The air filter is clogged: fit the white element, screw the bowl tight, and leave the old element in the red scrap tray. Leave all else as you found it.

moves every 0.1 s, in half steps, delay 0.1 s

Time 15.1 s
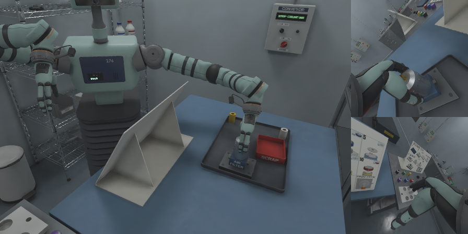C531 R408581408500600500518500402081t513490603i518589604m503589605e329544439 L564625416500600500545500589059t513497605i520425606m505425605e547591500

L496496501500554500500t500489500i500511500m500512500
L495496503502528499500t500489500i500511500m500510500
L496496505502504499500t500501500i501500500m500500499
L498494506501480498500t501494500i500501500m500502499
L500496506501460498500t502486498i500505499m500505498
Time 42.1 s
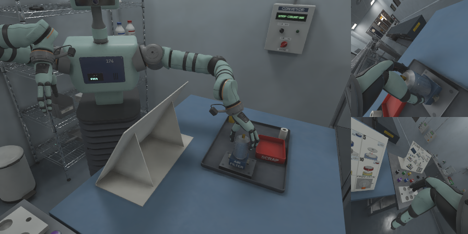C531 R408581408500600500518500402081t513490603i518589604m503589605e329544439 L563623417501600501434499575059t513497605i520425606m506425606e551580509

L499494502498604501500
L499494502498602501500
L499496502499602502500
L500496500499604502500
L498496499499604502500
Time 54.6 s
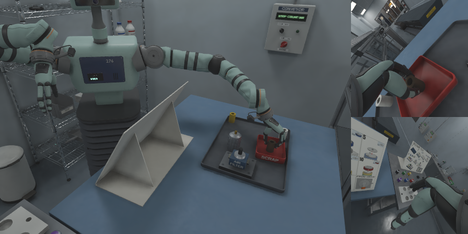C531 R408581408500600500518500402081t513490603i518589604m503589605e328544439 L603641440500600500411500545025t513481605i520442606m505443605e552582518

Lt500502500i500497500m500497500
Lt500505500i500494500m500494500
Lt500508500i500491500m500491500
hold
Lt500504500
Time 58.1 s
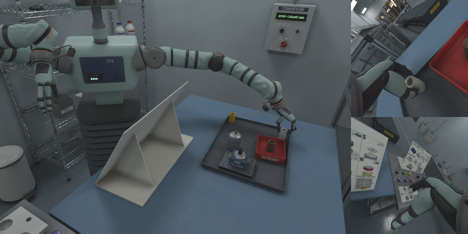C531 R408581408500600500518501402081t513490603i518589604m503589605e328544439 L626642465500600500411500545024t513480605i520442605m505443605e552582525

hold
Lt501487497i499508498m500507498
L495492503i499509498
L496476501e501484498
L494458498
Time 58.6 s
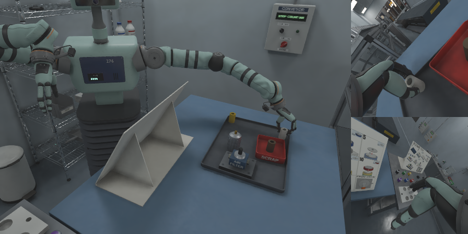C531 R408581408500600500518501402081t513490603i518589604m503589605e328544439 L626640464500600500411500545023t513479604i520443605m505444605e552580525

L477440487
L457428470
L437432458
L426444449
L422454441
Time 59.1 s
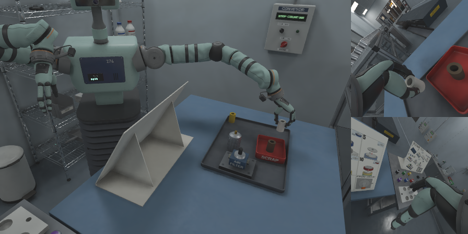C531 R408581408500600500518501402081t513490603i518589604m503589605e328544439 L613624455501600501411500545023t513479604i520443605m505444605e552567527

L418462438
L416468437
L416472439
L416476439
L414478437
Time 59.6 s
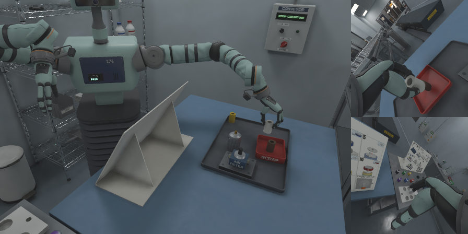C531 R408581408500600500518501402081t513490603i518589604m503589605e329544439 L591617438500600500411500545023t513479604i520443605m505444605e552569521

L414482437
L414488437
L416494437t502486496i499507498
L421500443
L440510457
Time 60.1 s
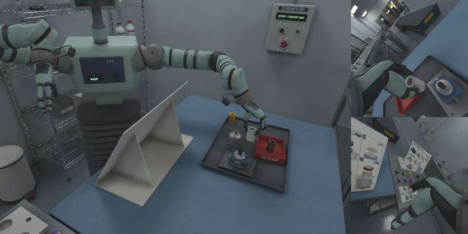C531 R408581408500600500518501402081t513490603i518589604m503589605e329544439 L568615420500600501411500545023t513479604i520443605m505444605e550578506

L462514474
L480508490
hold
L497498503
hold
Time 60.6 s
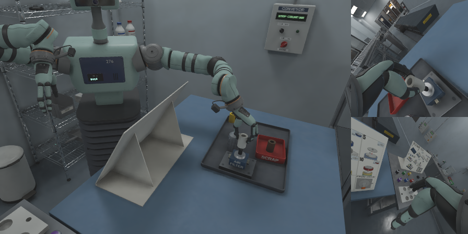C531 R408581408500600500518500402081t513490603i518589604m503589605e329544439 L563618416500600500411500545023t513479604i521443605m505444605e549580502

hold
L499504502
L499512504
L497516503
L497518503
L499518504
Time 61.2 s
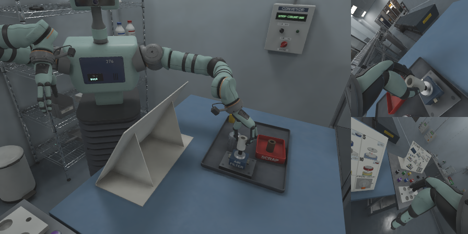C531 R408581408500600501518501402081t513490603i518589604m503589605e329544439 L563621416500600500411500545023t513479604i521443605m505444605e549582502

L498518501
L498516501
L498514501
L497508503
hold
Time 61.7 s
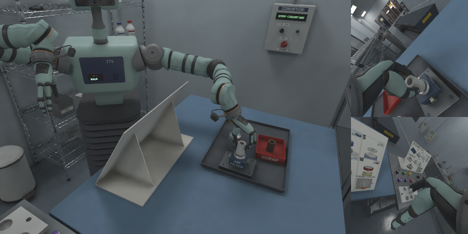C531 R408581408500600501518501402081t513490603i518589604m503589605e329544439 L563627416500600500411500545022t513479604i521443605m505444605e549584503

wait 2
L498498501t500493499i499504499m500503499
Lt499500500i500501500m500501500
Lt500501500i500499500m500499500
Lt500501500i500498500m500498500
Lt500502500i500498500m500498500
Lt500503500i500497500m500497500
Lt500507500i500493500m500492500
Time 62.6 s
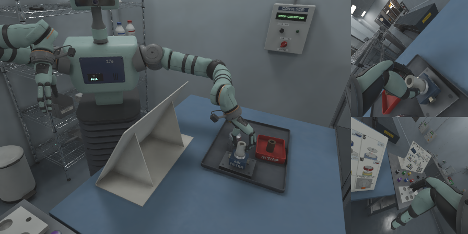C531 R408581408500600501518501402081t513490603i518589604m503589605e329544439 L563627417500600500411500545028t513481604i521440605m506441605e549584503

Lt500506500
hold
hold
Li499500500
hold
L498484501t500502500i500498500m500498500
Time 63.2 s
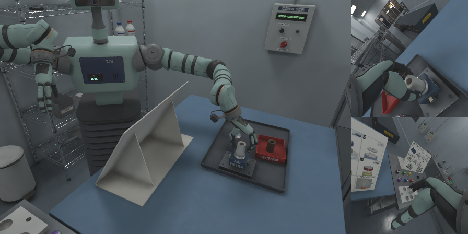C531 R408581408500600500518500402081t513490603i518589604m503589605e329544439 L563627417500600500411500545041t513487604i520434605m506434605e549584503

L498464501i500498500
L498448506t500504500i500496500m500496500
L498442512
L500452534t500505500i500496500m500496500
L503470568i500497500m500497500
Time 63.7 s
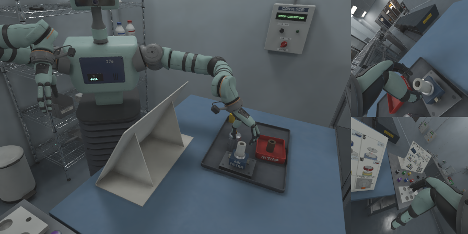C531 R408581408500600501518501402081t513490603i518589604m503589605e329544439 L563616418500600500411500545048t513491604i520430605m506430605e550578506

L505492593t500505500i500496500m500496500
L509510603i500497500m500496500
L505522587t500504500i500496500m500495500
L502528557t500503500i500496500
L500522529
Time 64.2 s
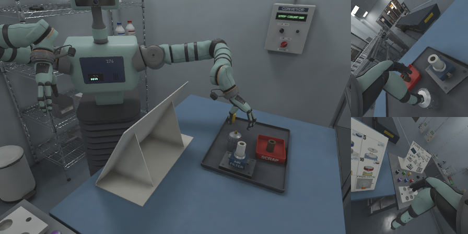C531 R408581409500600500518500402081t513490603i518589604m503589605e329544439 L565618441501600500411501545060t513497605i520424606m506424605e551562526

L498510512i500499500
Lt500501500
hold
hold
hold
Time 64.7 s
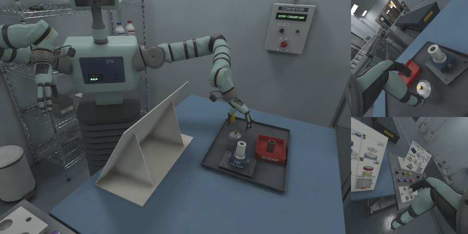C531 R408581408500600501518501402081t513490603i518589604m503589605e329544439 L566621443500600500411500545064t513499605i520422606m506422605e550560527

L495514503500484500500t500498500i500502500m500502500
L494534505500468500500t500496500i500501500
L495550503498462499500t500498500i500501500
L498560501500462500500t500497500i500501500m500502500
L498552501500464500500t500491500i500505500m500505499
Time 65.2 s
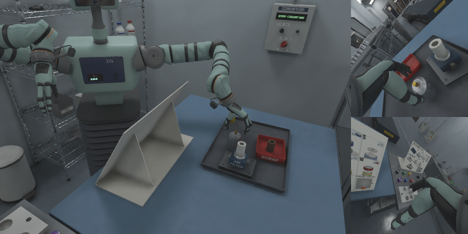C531 R408581408500600500518500402081t513490603i518589604m503589605e329544439 L565628444500600500404500527060t513496605i520424606m506424605e552568524

L497540503501466498500t500495500i500504500m500505500
L497520503501478498500t500492500i500508500m500509500
L498504501t500496500i500511500m500510500
Lt500501500m500505500
Lt500498500i500500499m500501500
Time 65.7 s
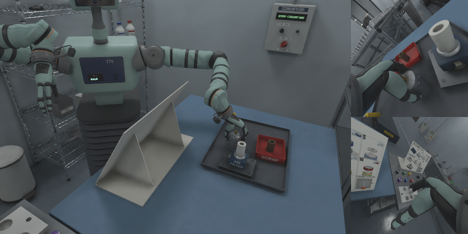C531 R408581408500600500518500402081t513490603i518589604m503589605e329544439 L565638444500600500400500503045t513490605i520432606m506432605e552578518

Lt501488499i499501499m500503499
Lt501480497i499505499m500506498
Lt501479497i499508500m499508498
Lt501479496i499510499m499510498
L498492501i499511499m500511498
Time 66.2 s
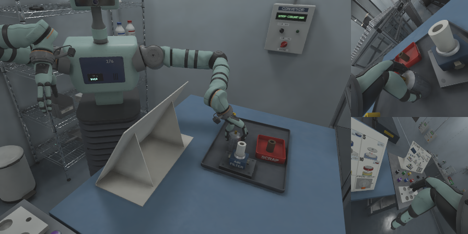C531 R408581408500600501518501402081t513490603i518589604m503589605e329544439 L565638444500600500400500503043t513488604i520432605m505433605e552578517

L498478501
L499458498
L497434489
L496418478
L494414463
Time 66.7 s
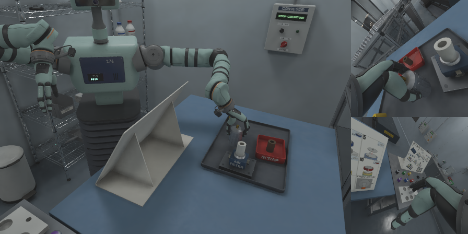C531 R408581408500600500518500402081t513490603i518589604m503589605e329544439 L565625441500600500400500503043t512488604i520432605m506433605e552574516

L494418450500502500500
L495428440
L495438434
L491452431
L490470434
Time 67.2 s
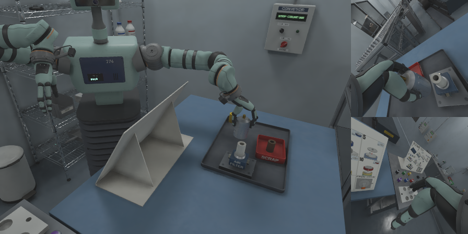C531 R408581408500600500518500402081t513490603i518589604m503589605e329544439 L564608424499600501400499504043t512488604i520432605m506433605e548575498

L493494454
L497512476
L498510491
hold
L497496503
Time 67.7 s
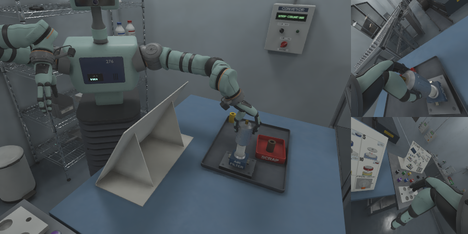C531 R408581408500600500518501402081t513490603i518589604m503589605e329544439 L563609416500600500400500504043t512488604i520432605m506433605e545578491

hold
L498498501498498499500
L498510501498484499500
L497526503500468500500
L497536503500464500500
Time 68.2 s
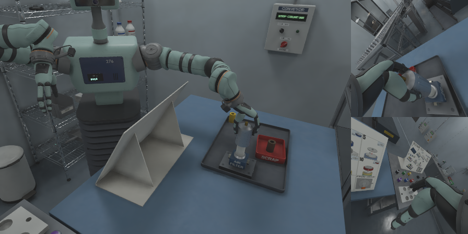C531 R408581408500600500518500402081t513490603i518589604m503589605e329544439 L563612416500600500400500491043t512488604i520432605m506433605e544579489

L498542501501466498500
L498538501501478498500
L497530503
L497520503t503480496
L497510503500504500500
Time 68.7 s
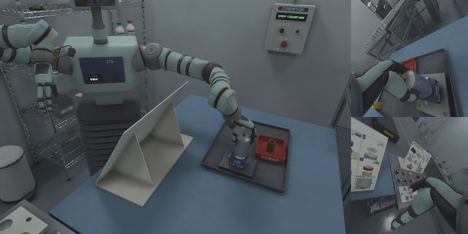C531 R408581408500600501518501402081t513490603i518589604m503589605e329544439 L563622416500600500403500475043t512488604i520432605m506433605e542582486

L497502503500520500500
L498498501500540500500
L498500501499566502500
L498500501499590502500
L498498501500600500500t500480496
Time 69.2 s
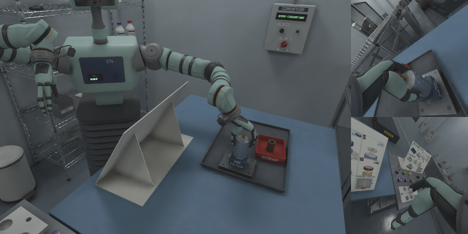C531 R408581408500600501518500402081t513490603i518589604m503589605e329544439 L563624416500600500403500524043t514488604i520432605m505433605e547584497

L498500501500602500500
L498500501499602502500
L496498501499602502500
L496498501499600502500
L497498503499600502500
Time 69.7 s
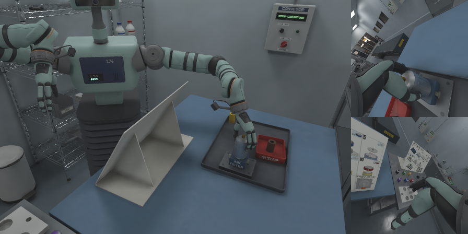C531 R408581408500600501518501402081t513490603i518589604m503589605e329544439 L563624416500600501464499593043t513488604i520432605m505433605e551582512

L497498503498600501500
L498498501499600502500
L498498501500602500500
L496498501499598502500t500485498i499508499m500508498
L495498503499578502500t500495500i500503500m500503500
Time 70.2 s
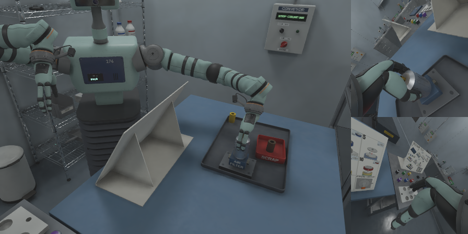C531 R408581408500600500518500402081t513490603i518589604m503589605e328544439 L564624416500600500556500583043t514488604i520432605m505433605e547589499

L495498503500554500500t500501500i500499500m500499500
L495498503502528499500t500501500i500498500
Lt500501500i500498500m500498500
Lt500502500i500497500m500497500
Lt500505500i500495500m500494500
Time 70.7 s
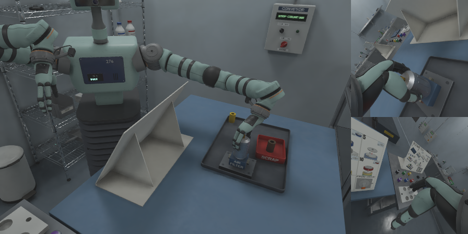C531 R408581408500600500518500402081t513490603i518589604m503589605e329544439 L563624416500600500575500566048t513491605i520430605m505431606e543588490

Lt499506500i500495500m500494500
hold
L497496503500498500500
L499494504498480499500
L499494502500458500500
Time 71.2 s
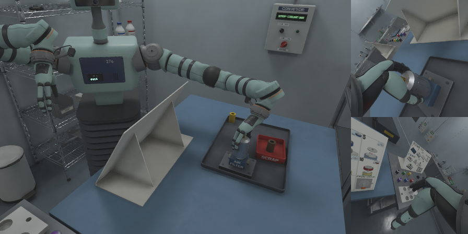C531 R408581408500600501518501402081t513490603i518589604m503589605e329544439 L563624416500600500570500571059t513497605i520425605m505425606e545588493

L501494504500430500500
L499494504500406500500
L497494503498396499500
L495496503498394499500t500499500
L496496501498394499500
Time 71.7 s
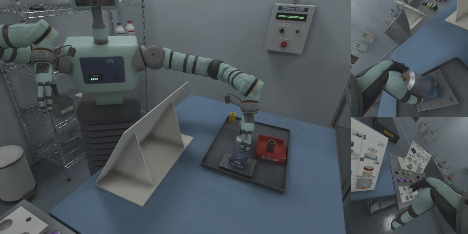C531 R408581408500600500518500402081t513490603i518589604m503589605e328544439 L564624417500600501492499600059t513497605i520425605m505425606e551583511

L496496501498396499500
L498496501498394499500
L500496500498394499500
L500494500499394498500
L498494501501392498500
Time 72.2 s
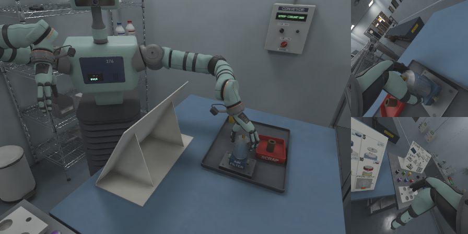C531 R408581408500600500518501402081t513490603i518589604m503589605e329544439 L564624416499600499411499546059t513496605i520425605m505425606e549581503

L498494501502392499500
L498494501502398499500t500497500i500502500m500503500
L496494501503420497500t500492500i500508500m500508500
L495494503503448497500t500488500i500511500m500512500
L497494503501474498500t500490500i500511500m500511500
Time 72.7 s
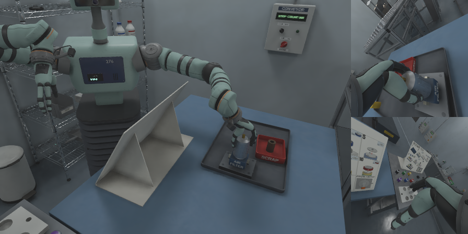C531 R408581408500600501518501402081t513490603i518589604m503589605e329544439 L563624416500600500406500467046t513490605i520432606m505432606e541582484

L499496504500496500500t500496500i499500500m500501499
L497496503502518501500t502488498i499502499m500503498
L497496503500540500500t502480497i499506499m500506498
L499496502500568500500m500507498
L499496502500594500500t500480497i499511499m500511498
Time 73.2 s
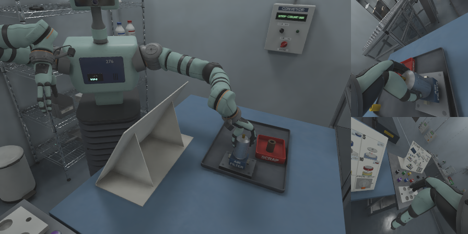C531 R407581408500600501518501402081t513490603i518589604m503589605e329544439 L563624416500600500400500493043t513488605i520432605m505432605e544583490

L499496504500606500500
L499496504500608500500
L499496502499606502500
L499496502499606502500
L498496501498608499500
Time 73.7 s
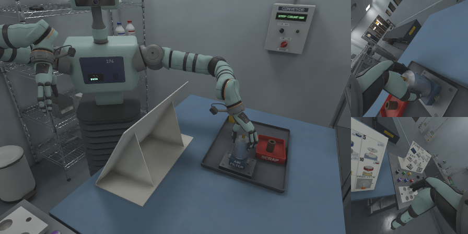C531 R408581408500600501518501402081t513490603i518589604m503589605e329544439 L563624416500600501441499581043t513488605i520432605m504433605e551581510

L499496502498608501500
L499496502498606501500
L499496502498606499500
L499496502500606500500
L498496501499604502500t499485497i499508499m501508498
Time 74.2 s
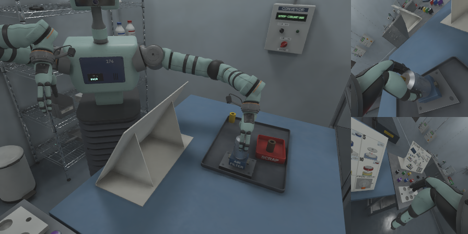C531 R408581408500600500518500402081t513490603i518589604m503589605e328544439 L564624416501600501538499593042t514488605i520432605m504433605e549588504

L498496501499582502500t499495500i500503500m500503500
L495496503500556500500t500501500i500499500m500499500
L497496503501528498500t500501500i500499500
L497496503500506500500t500502500i500498500m500498500
L497496503500482500500t500502500i500498500m500498500
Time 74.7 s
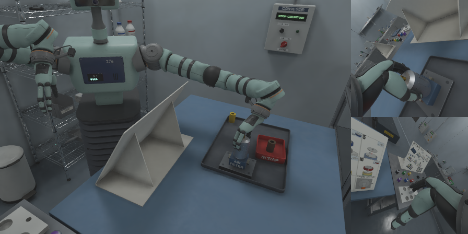C531 R408581408500600500518501402081t513490603i518589604m503589605e329544439 L564624416500600500574500567047t514490605i521430606m504431606e544587491

L497496503500460500500t499506500i500495500m500495500
L499496504500430500500t499507500m500494500
L499496504500406500500t499505500m501496500
L497496503498396499500
L495496503498394499500
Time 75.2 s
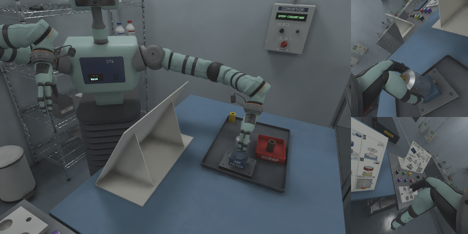C531 R408581408500600500518501402081t513490603i518589604m503589605e328544439 L564624416500600501512499599059t513497605i521425606m505425606e550585509

L494496500498394499500
L496496499498396499500
L498496499498396499500
L498496501498394499500
L499494502500392500500
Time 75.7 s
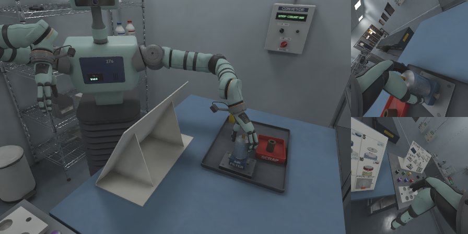C531 R408581408500600501518501402081t513490603i518589604m503589605e329544439 L563624416499600500429499571059t513497605i521425606m505425606e551580509

L499494502501392498500
L498494501503394497500
L496494501502398499500i499502500m500503500
L496494501502420499500t500494500i499508500m500508500
L496494501503446497500t500490500i500511500m500512500
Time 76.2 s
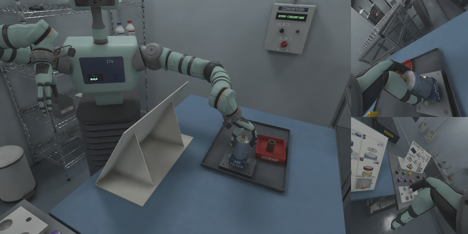C531 R408581408500600501518501402081t513490603i518589604m503589605e329544439 L564624416499600499403499475055t513496605i520428606m505428606e542582486

L497494503501472498500t500490500i500510500m500510500
L497496503500496500500t500491500i500501500m500501500
L497496503502520501500t500498500i500501500m500502499
L497496503500540500500t501491499i499505499m500506498
L497496503500568500500t500484497i499510498m500511497
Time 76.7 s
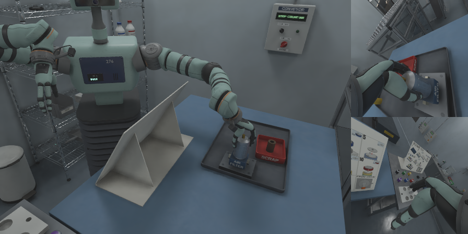C531 R408581408500600501518501402081t513490603i518589604m503589605e329544439 L564624416500600500402500478045t514490605i520433606m506433606e542582487

L497498503500594500500t500483497i499510498
L497496503500606500500t499481497i499512498m499512497
L497496503500608500500
L497496503498606501500
L497496503498606501500
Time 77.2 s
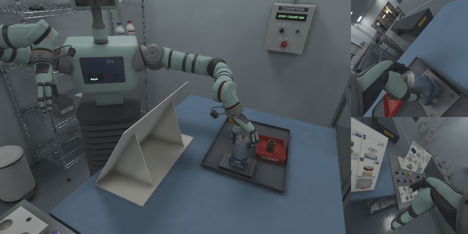C531 R408581408500600501518501402081t513490603i518589604m503589605e329544439 L563624416500600501420499560043t514489605i520434605m505434605e549582503

L497496503500608500500
L499496504500606500500
L499494504498606501500
L499494504498606501500
L501496504499606502500t498482497
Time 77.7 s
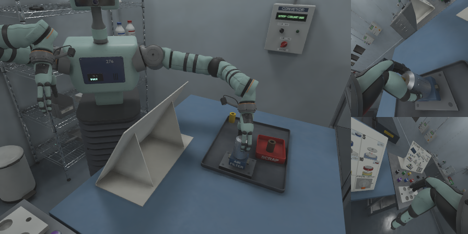C531 R408581408500600501518501402081t513490603i518589604m503589605e328544439 L563624416501600501518499598043t514489605i520434605m505434605e550585509

L499496504499604502500t498486498i499509499m501509498
L499494504500582500500t499496500i500503500m500503500
L499494504500556500500t500501500i500499500m499500500
L497496503500528500500t500502500i500499500m499499500
L497496503500510500500t500502500i500499500m500499500
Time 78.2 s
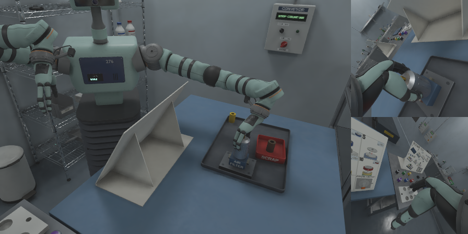C531 R408581408500600501518501402081t513490603i518589604m503589605e329544439 L563624416500600500574500567046t515491605i520432605m504432606e544587491

Lt499502500i500498500m500498500
Lt499505500i500495500m500495500
Lt499505500i500493500m501493499
Li500495500m501495500
L497496503500496500500i500498500m501498500
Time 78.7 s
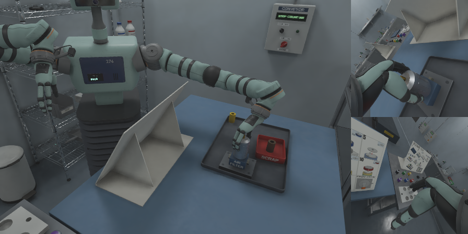C531 R408581408500600500518501402081t513490603i518589604m503589605e329544439 L564624416500600500575500566058t514496605i520425606m505425605e543587490

L497496503500480500500t499501500
L498496501500458500500
L499496504500430500500
L499494504500406500500
L497494503498396499500
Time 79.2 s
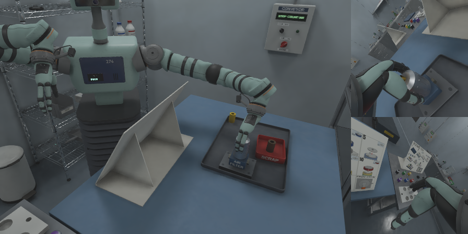C531 R408581408500600501518501402081t513490603i518589604m503589605e329544439 L564624416500600501532499595059t513497605i520424606m506425606e549587505

L495496503498394499500
L496496501498394499500
L496496499498394499500
L498496501498394499500
L498496501498394499500
